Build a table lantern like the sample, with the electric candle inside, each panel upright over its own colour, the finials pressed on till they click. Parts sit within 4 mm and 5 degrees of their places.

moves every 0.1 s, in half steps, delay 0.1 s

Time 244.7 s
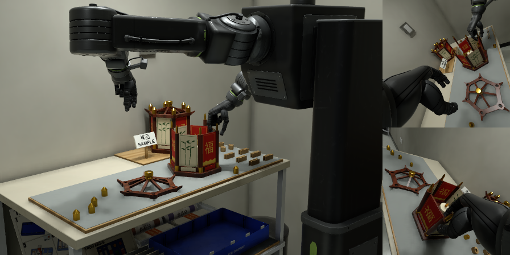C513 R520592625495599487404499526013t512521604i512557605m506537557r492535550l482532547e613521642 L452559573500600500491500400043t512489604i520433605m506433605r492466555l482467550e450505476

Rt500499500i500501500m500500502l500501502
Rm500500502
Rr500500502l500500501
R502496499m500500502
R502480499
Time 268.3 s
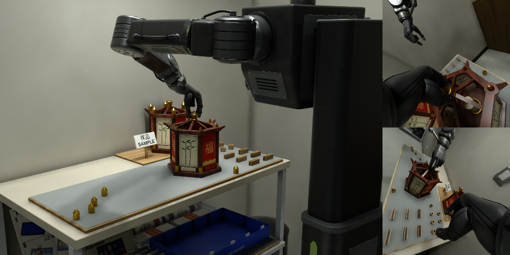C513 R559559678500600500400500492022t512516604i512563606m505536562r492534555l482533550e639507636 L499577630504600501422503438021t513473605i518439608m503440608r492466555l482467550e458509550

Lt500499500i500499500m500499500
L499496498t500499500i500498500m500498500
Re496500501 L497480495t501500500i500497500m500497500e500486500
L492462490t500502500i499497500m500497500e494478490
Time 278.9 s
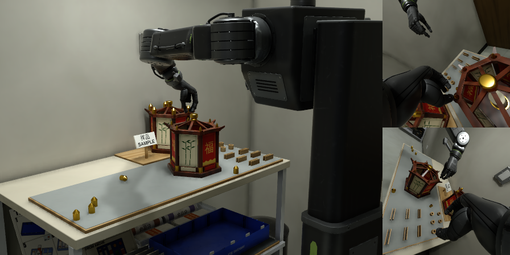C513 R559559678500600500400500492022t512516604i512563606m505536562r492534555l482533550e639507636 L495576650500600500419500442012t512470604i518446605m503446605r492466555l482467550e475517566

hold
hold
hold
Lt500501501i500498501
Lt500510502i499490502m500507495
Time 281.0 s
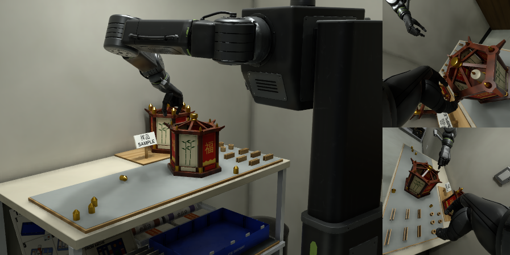C513 R559559678500600500400500492022t512516604i512563606m505536562r492534555l482533550e639507636 L477576629483596520422500438023t513486605i513436605m505463562r492466555l482467550e452507539

L417512391527494522500t500497500i500503500m500501500e458474379
L421530394527492522500t500498499i500504499e467494384
L425552401529492524500t500492499i500508499m500500498r500500499l500500498e473530385
Re495500503 L435574410528492526500t500499500i500501500m500499500r500500501l499500500e479570391
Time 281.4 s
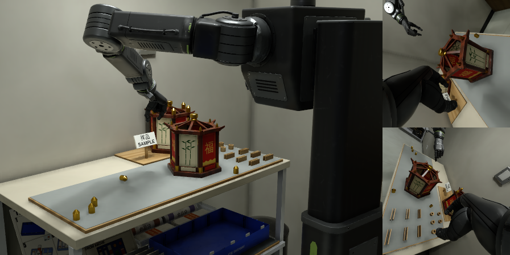C513 R559559678500600500400500492022t512516604i512563606m505536562r492534555l482533550e639507636 L463579613470589535425500434018t513483604i513441605m505464562r492466555l482467550e445505519

L445592419528494526500t500496500i500503500m500499500r500500499l500500499e490606396
L451602427528494526500t500501500i500497500r500500501l500500501
L454610434528494526500m500500501
L454610438528492528500
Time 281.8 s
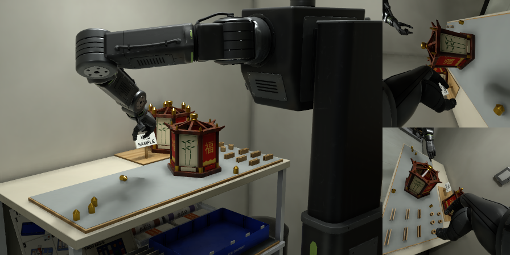C513 R559559678500600500400500492022t512516604i512563606m505536562r492534555l482533550e639507636 L454595602457578546427501432017t513481604i513440605m505463562r492466555l482467550e445523502

L457606443526492526500
L465596451521494522500
L474580464
L487558480
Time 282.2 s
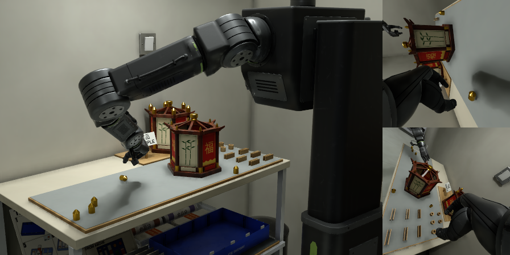C513 R559559678500600500400500492022t512516604i512563606m505536562r492534555l482533550e639507636 L448611594447566554429501430018t513482604i513439605m505463563r492466556l482467550e452543491

L496532493503498505500
hold
hold
hold
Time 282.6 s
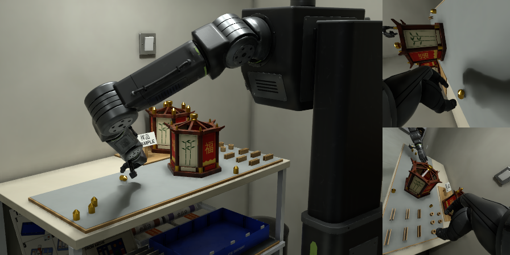C513 R559559678500600500400500492022t512516604i512563606m505536562r492534555l482533550e639507636 L447614593446564554430500429018t513482604i513439605m505463563r492466556l482467550e454547490

hold
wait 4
L501498502
hold
hold
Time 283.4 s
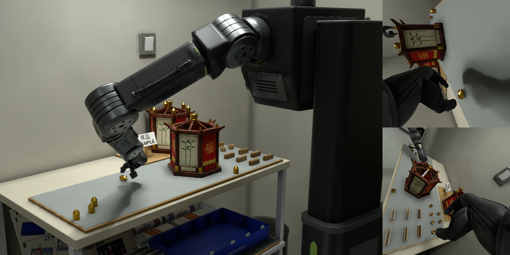C513 R559559678500600500400500492022t512516604i512563606m505536562r492534555l482533550e639507636 L447614594446564554430500429018t513482604i513439605m505463563r492466556l482467550e454547490

hold
hold
L496514514500498500500
L492528529500494500500
L486538536
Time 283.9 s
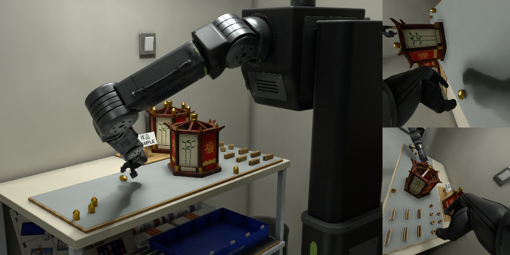C513 R559559678500600500400500492022t512516604i512563606m505536562r492534555l482533550e639507636 L447615595445564554430500429018t513482604i513439605m505463563r492466556l482467550e455549493

L485538533500494500500
L483536526
L482534520
L486524513
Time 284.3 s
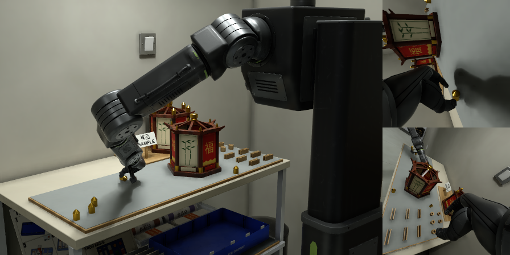C513 R559559678500600500400500492022t512516604i512563606m505536562r492534555l482533550e639507636 L444622601444564552432500427018t513482604i513439605m505463563r492466556l482467550e457553499

hold
hold
hold
hold
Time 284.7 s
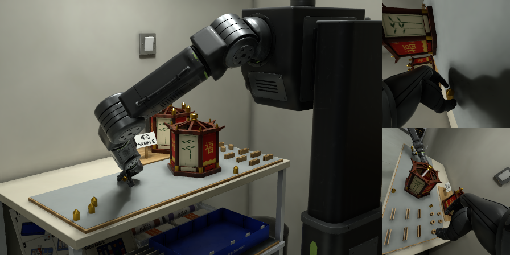C513 R559559678500600500400500492022t512516604i512563606m505536562r492534555l482533550e639507636 L443624602444564552432500426018t513482604i513439605m505463563r492466556l482467550e457554501

Lt500496500i500503500
hold
Li500503500
Lt500497500i500503500
Lt500497500i500503500
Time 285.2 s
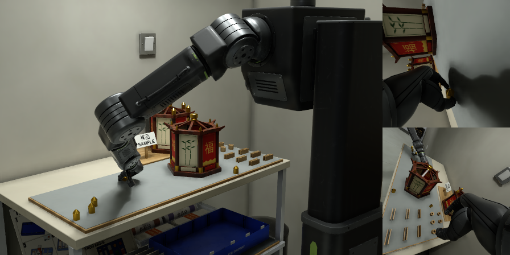C513 R559559678500600500400500492022t512516604i512563606m505536562r492534555l482533550e639507636 L443624602444564552432500426012t513478604i513443605m505463563r492466556l482467550e457554501

Li500503500
Lt500497500i500503500
Lt500497500i500503500
Lt500497500i500503500
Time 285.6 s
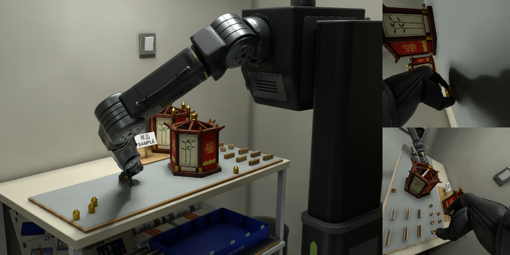C513 R559559678500600500400500492022t512516604i512563606m505536562r492534555l482533550e639507636 L443624602444564552432500426007t513475604i513446605m505463563r492466556l482467550e457554501

Lt500497500i500503500
Lt499500500i499500500
Lt500496499i500504499m500500499r500500499l500500499
Lt501492497i501508497m500500497r500500497l501500498
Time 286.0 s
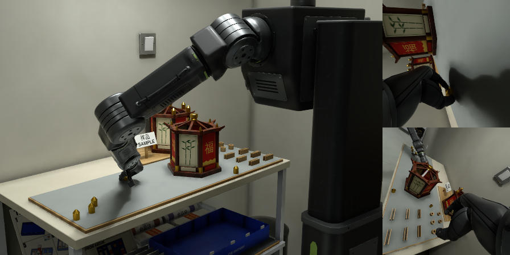C513 R559559678500600500400500492022t512516604i512563606m505536562r492534555l482533550e639507636 L443624602444564552432500426006t513474604i513447605m505463562r492466555l482467550e457554501

hold
Lt500492498i501508498m500500497r500500497l501500498
Lt500492498m500500497l501500498
Lr500500498
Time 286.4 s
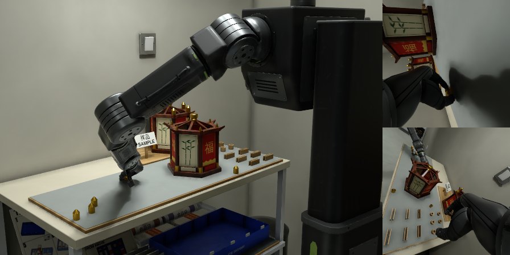C513 R559559678500600500400500492022t512516604i512563606m505536562r492534555l482533550e639507636 L443624602444564552432500426005t513473604i513448605m505463558r492467552l483467547e457554501

Lm500500497r500500498l500500498
hold
Lm500500497r500500498l500500498
Lr500500498l501500501
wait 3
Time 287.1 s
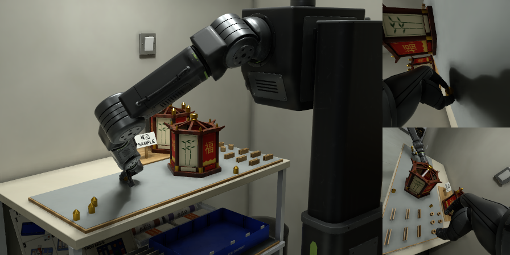C513 R559559678500600500400500492022t512516604i512563606m505536562r492534555l482533550e639507636 L443624602444564552432500426005t513473604i513448605m506463554r492467549l483468547e457554501

Ll501501501
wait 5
L501478498
L501460498501500498500
L499456498499494489500
L499468498495490478500
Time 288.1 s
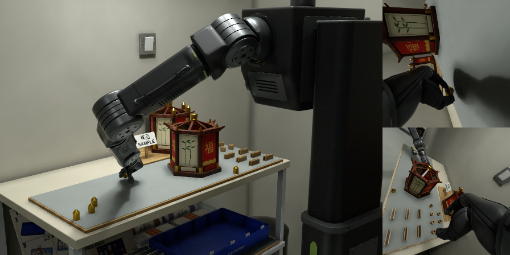C513 R559559678500600500400500492022t512516604i512563606m505536562r492534555l482533550e639507636 L443620602444565551433501426005t513473604i513448605m506463554r492467549l483468547e455551500

L496480499494484467500
L496488501494480461500
L496492501492476459500
L496492499491476456500
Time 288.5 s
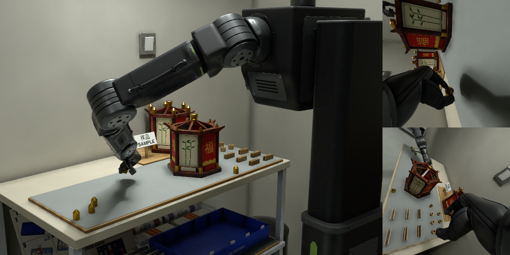C513 R559559678500600500400500492022t512516604i512563606m505536562r492534555l482533550e639507636 L442618602453577544442510419005t513473604i513448605m506463554r492467549l483468547e452545503

L498492499491476456500
L496492499491478456500
L496494501491476456500
L496494501492476454500
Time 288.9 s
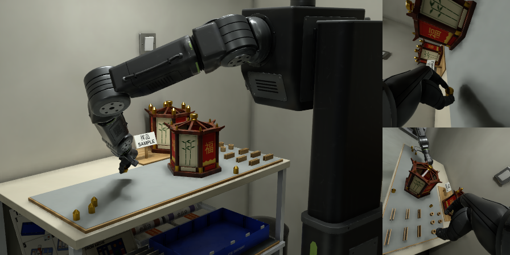C513 R559559678500600500400500492022t512516604i512563606m505536562r492534555l482533550e639507636 L442617602469589534457519412005t513473604i513448605m506463554r492467549l483468547e448537508

L496494499492476454500
L494492498491476456500
L494492498491476456500
L492494498491476456500
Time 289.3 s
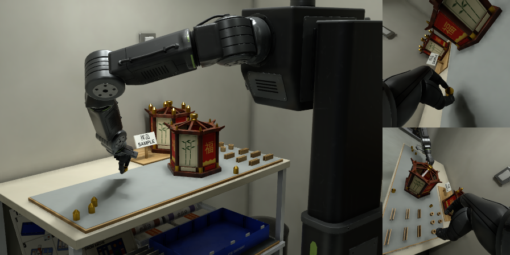C513 R559559678500600500400500492022t512516604i512563606m505536562r492534555l482533550e639507636 L442617602488596527475523406005t513473604i513448605m506463554r492467549l483468547e447529516

L492494498491476456500
L492494500491478456500e505476545
L494494500491478456500e506486539
L496496499491478456500e506498531
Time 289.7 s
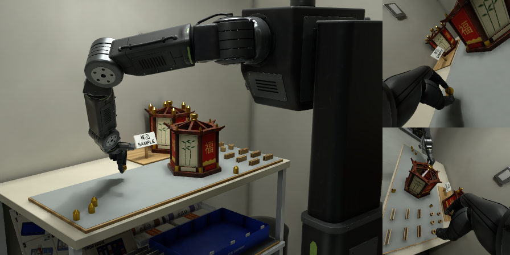C513 R559559678500600500400500492022t512516604i512563606m505536562r492534555l482533550e639507636 L441616602509597522493523403005t513473604i513448605m506463554r492467549l483468547e447523523

L496498499491476456500e506506522
L497500497491476456500
L495500497491476456500e507516514
L497500497491476456500e508518510
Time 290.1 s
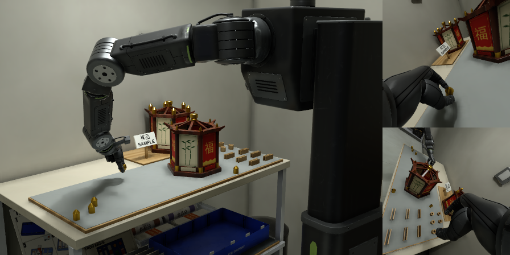C513 R559559678500600500400500492022t512516604i512563606m505536562r492534555l482533550e639507636 L441616602530593520511517402005t513473604i513448605m506463554r492467549l483468547e448524526

L496500499491476456500e507528504
L496500499491476456500
L495502497492476459500e507532504
L495502497493478463500
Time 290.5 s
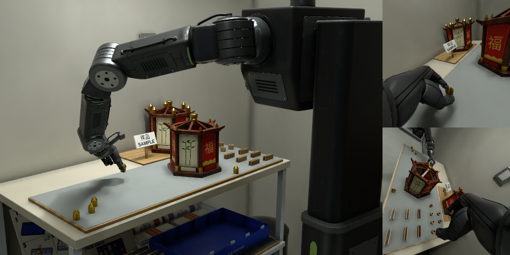C513 R559559678500600500400500492022t512516604i512563606m505536562r492534555l482533550e639507636 L441616602550584520527507404005t513473604i513448605m506463554r492467549l483468547e449528526

L497508497496484470500
L499510498497488479500e510530509
L501510498e507528504
hold
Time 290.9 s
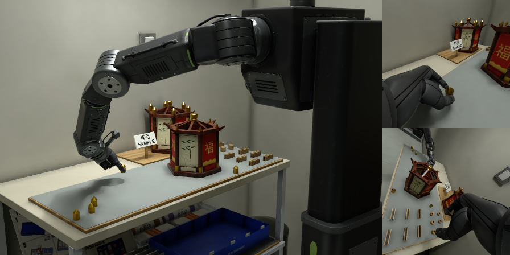C513 R559559678500600500400500492022t512516604i512563606m505536562r492534555l482533550e639507636 L441617602560577523535501406005t513473604i513448605m506463554r492467549l483468547e450532527

hold
hold
L501498498500500500500
hold
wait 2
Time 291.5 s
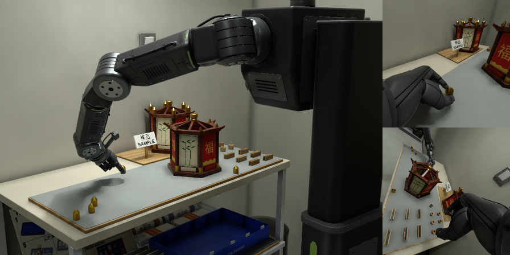C513 R559559678500600500400500492022t512516604i512563606m505536562r492534555l482533550e639507636 L440618602560577523535500406005t513473604i513448605m506463554r492467549l483468547e450533527

L501506496
L501514496
L501520496
L501520498e512530507
L501520498e513532506
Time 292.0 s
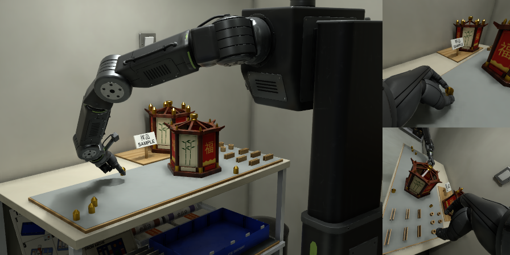C513 R559559678500600500400500492022t512516604i512563606m505536562r492534555l482533550e639507636 L440620602560577523535500406005t513473604i513448605m506463554r492467549l483468547e451536527

L501520498e513532506
L501514496
L501508496
hold
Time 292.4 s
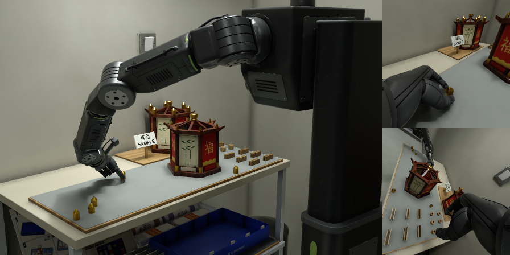C513 R559559678500600500400500492022t512516604i512563606m505536562r492534555l482533550e639507636 L440623602560577523535500406005t513473604i513448605m506463554r492467549l483468547e453539527

hold
hold
Lt500494498i501506498l500501501
Lt500498500i500502500l500500501
Lt500501500i500499500l500499500
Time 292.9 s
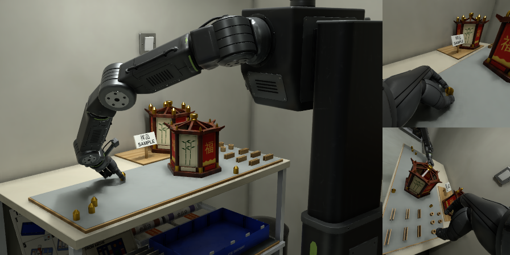C513 R559559678500600500400500492022t512516604i512563606m505536562r492534555l482533550e639507636 L440623602560577523535500406005t513474604i513448605m506463554r492467549l483469547e453539527

Lt500501500i500499500l500499499
Lt500502500i500498500
Lt500502500i500498500l501500500
Lt500506500i500494500m500500501r500500501l501500501
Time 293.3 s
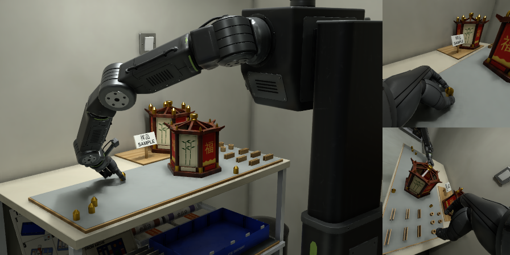C513 R559559678500600500400500492022t512516604i512563606m505536562r492534555l482533550e639507636 L440623602560577523535500406009t512476604i513445605m506463554r492467549l483468546e453539527

Lt500506500i500494500m500501503r500500502l500500501
Lm500500505r500499504l500500501
Lm500500505r500500503l500500501
Lt500501500i500499500m500500505l500500501
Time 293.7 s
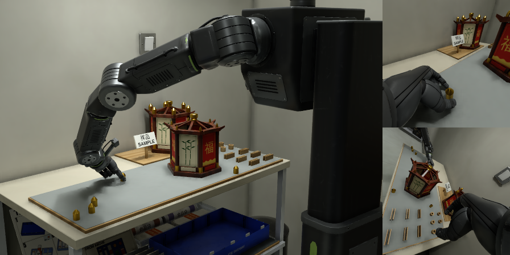C513 R559559678500600500400500492022t512516604i512563606m505536562r492534555l482533550e639507636 L440623602560577523535500406017t512481604i513440605m506464559r492466552l482468548e453539527

Lr500500502l500500501
Lt500501500l500500501
Ll500500501
L501496498r499500502
L501480498l500499501
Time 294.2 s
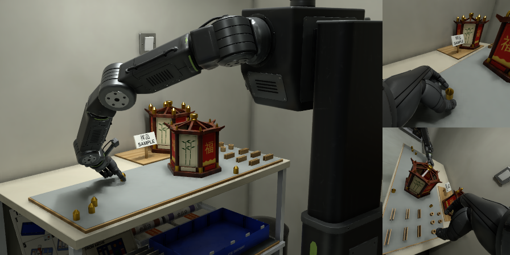C513 R559559678500600500400500492022t512516604i512563606m505536562r492534555l482533550e639507636 L440623602560577523535500406018t512482604i513439605m506464562r492466554l482468549e453539527

L501462498
L502440499e476456473
L501428496
L501428496
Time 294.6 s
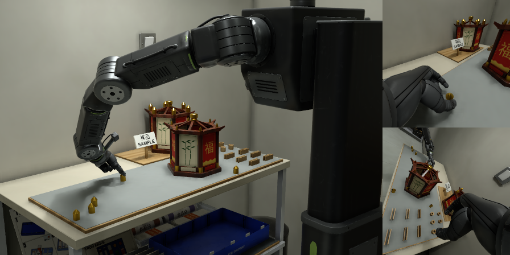C513 R559559678500600500400500492022t512516604i512563606m505536562r492534555l482533550e639507636 L440616602560577523535500406018t512482604i513439605m506464562r491466556l482467550e449533523

L501438496
L502460499
hold
hold
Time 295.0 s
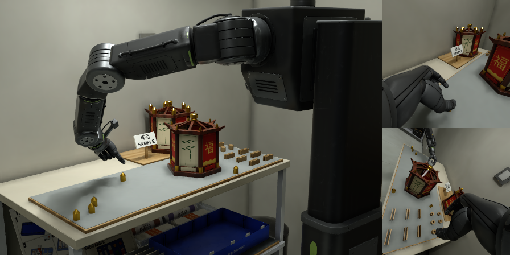C513 R559559678500600500400500492022t512516604i512563606m505536562r492534555l482533550e639507636 L440608602560577523535500406018t512482604i513439605m506464562r491466556l482467550e447527520

hold
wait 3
Lt500501500i500498500m500500501
Lt500507501i501492501m499499510
Lt500517501i503482501m498491527
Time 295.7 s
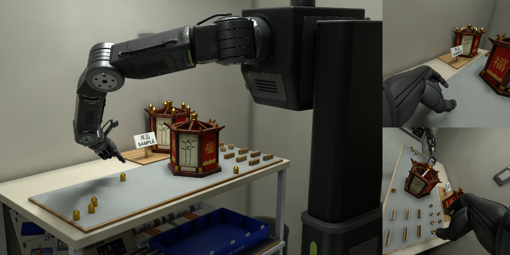C513 R559559678500600500400500492022t512516604i512563606m505536562r492534555l482533550e639507636 L440608602560577523535500406025t512486605i513433606m505464569r491466556l482467550e447526520

Lt500523500i505480500m499467539
Lt501521498i505483498m500450531
Li504489498m501462515
Lm502477501
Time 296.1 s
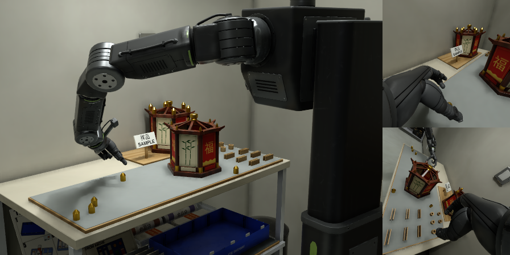C513 R559559678500600500400500492022t512516604i512563606m505536562r492534555l482533550e639507636 L440608602560577523535500406080t513509604i519412605m505418606r491466556l482467550e447526520

Lm501490499
Lt500501500
Lm500498500
L501498496499500502500t500490501i500505501m500507500
L501496496496500507500t500488501i500511501m500512500
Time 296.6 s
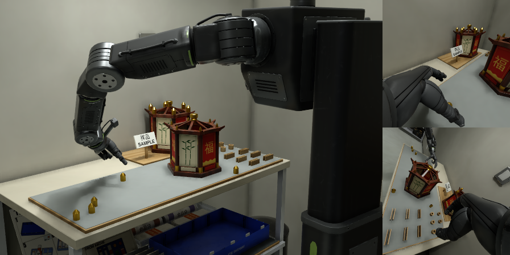C513 R559559678500600500400500492022t512516604i512563606m505536562r492534555l482533550e639507636 L440608602560577523535500406080t513510603i520411604m505411605r491466556l482467550e447526520

L503496497493500517500t500489501i500513501m500512500
L505494497489500526500t500489500i500511500m500512500
L507496496487500534500t500488500i500511500m500512500
L507496496485500540500t500488500i500510500m500512500
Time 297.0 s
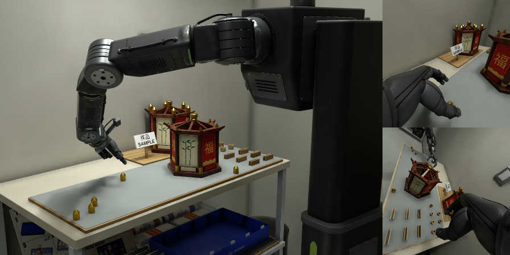C513 R559559678500600500400500492022t512516604i512563606m505536562r492534555l482533550e639507636 L440608601550584519535500406051t513493605i519428606m505429605r491466556l482467550e446522520

L507496496484500543500t500499500i500499500m500501500
L509496496484500545500t500494499i500502499m500502499r500500499l500500499
L508494500486500544500t499500500i500503500m500503500r501500500l501500500
L507496498485500540500t500496500m500505500e510452542
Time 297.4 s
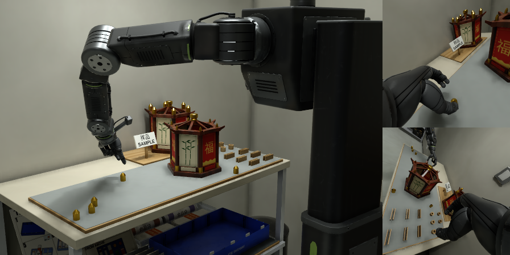C513 R559559678500600500400500492022t512516604i512563606m505536562r492534555l482533550e639507636 L441608601531594512536501407041t513487604i519432605m505433605r491466555l482467550e446513523

L505498497484500535500t500500501i501500500m500499500e509468536
L505500495484500535500t500494499i500502499m500501499r500500499e505488520
L506504493484500535500t500499500i500502500m500501500r499500500
L508512492486502527500t500497499i500502500e499514504
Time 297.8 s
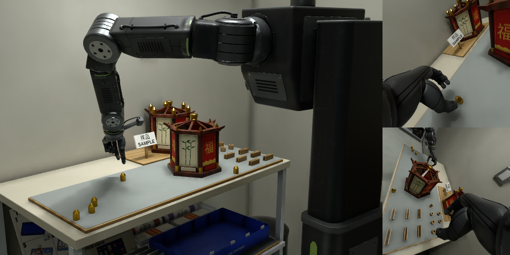C513 R559559678500600500400500492022t512516604i512563606m505536562r492534555l482533550e639507636 L441608601510599505536501407035t513483604i520435605m505436605r492466555l483467550e447509526

L506520491491502518500t500494499i500504500m500504500r500500498l500500498
L504520493t500501500i500501500m500501500r500499500l500501500
Lr500500501l500500501
Ll500500501
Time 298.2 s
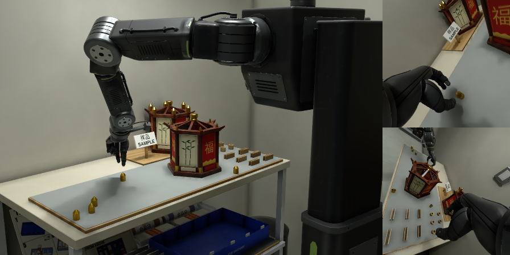C513 R559559678500600500400500492022t512516604i512563606m505536562r492534555l482533550e639507636 L441611600500600500535500406030t513481604i520438605m505438605r492466555l482467549e447512526

hold
hold
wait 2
L501516504
L502534509e505540505
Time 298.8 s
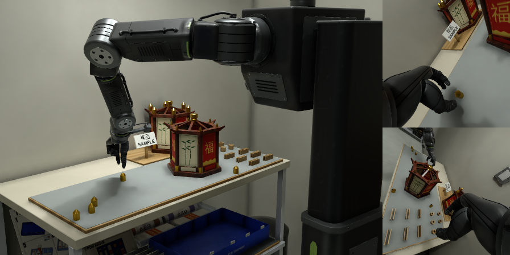C513 R559559678500600500400500492022t512516604i512563606m505536562r492534555l482533550e639507636 L441611600500600500535500406033t512484604i520437605m505438605r492466556l482467550e447513526

L504548509e506562508
L502552507e507566498
L501550502e508562500
L501546498e509558498
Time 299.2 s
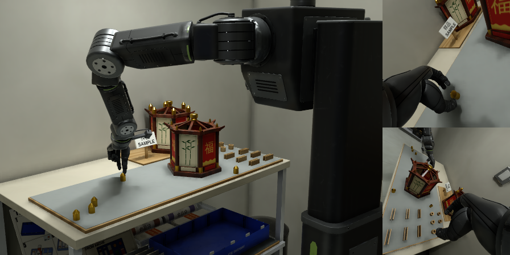C513 R559559678500600500400500492022t512516604i512563606m505536562r492534555l482533550e639507636 L442618601500600499535499406033t512484604i520437605m505438605r492466556l482467550e448522526

L501532496
hold
hold
L501500498
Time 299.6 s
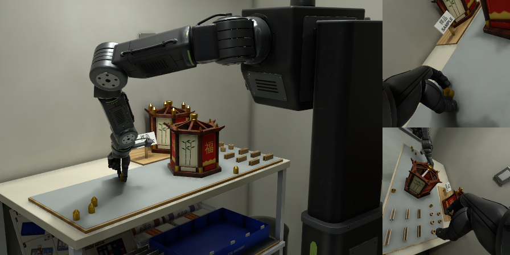C513 R559559678500600500400500492022t512516604i512563606m505536562r492534555l482533550e639507636 L442624601500600500535500406033t512484604i520437605m505438605r492466556l482467550e449527526

hold
hold
Lt500496501i498502501m499502501
hold
Lt500496500
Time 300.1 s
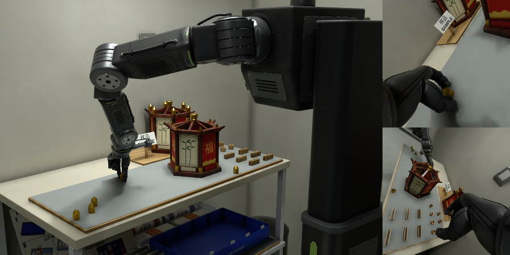C513 R559559678500600500400500492022t512516604i512563606m505536562r492534555l482533550e639507636 L442624601500600500535500406030t513481605i518438606m505439606r492466556l482467550e449527526

Lt501494500i500504500m499503500
Lt501494500m499503500
Lt501494500i500504500m499503500
Lt501494499i500504499m500503499
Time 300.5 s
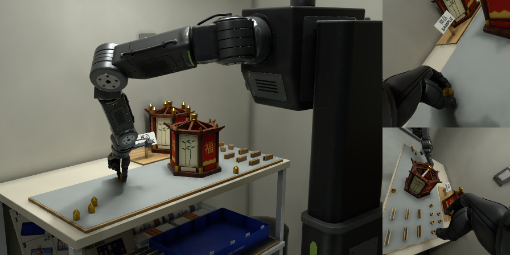C513 R559559678500600500400500492022t512516604i512563606m505536562r492534555l482533550e639507636 L442624601500600500535500406020t513475605i518442606m503442606r492466556l482467550e449527526

Lm500503499
hold
Lt500497500i499501500
Lt500495499i499502499
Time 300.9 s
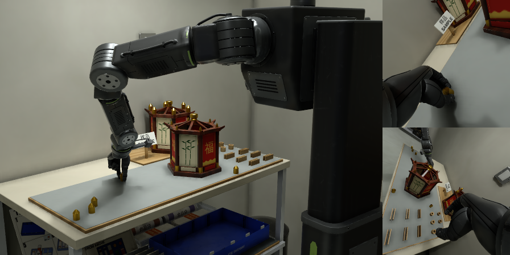C513 R559559678500600500400500492022t512516604i512563606m505536562r492534555l482533550e639507636 L442624601500600500535500406014t514471605i518444606m503445605r492466556l482467550e449527526

Lt499495499
Lt499494499i499503499
Li500502500
L501490498m500502500
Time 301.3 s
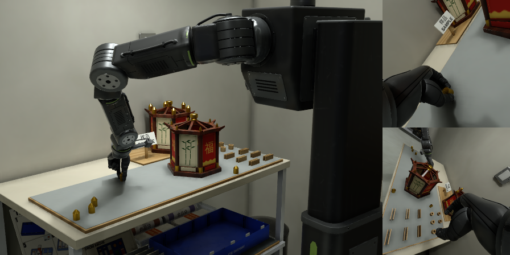C513 R559559678500600500400500492022t512516604i512563606m505536562r492534555l482533550e639507636 L442624601500600500535500406012t513469605i517444605m503445605r492466556l482467550e449527526

L501476498
L501454498e491474487
L501434496500504500500e487464472
L504412499500508500500e485458463
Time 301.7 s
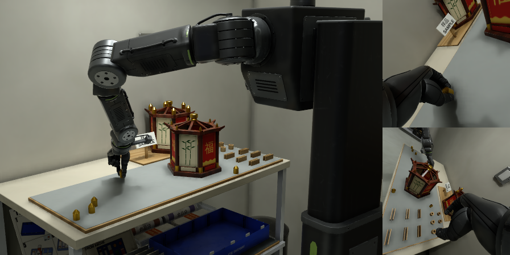C513 R559559678500600500400500492022t512516604i512563606m505536562r492534555l482533550e639507636 L441618601500600500535500406012t513469605i517444606m503445606r492466556l482467550e447524523

L509392505500510500500e486446467
L523384516500512500500e490448477
L543386534501512498500e495450495
L563400550501514498500e502456523
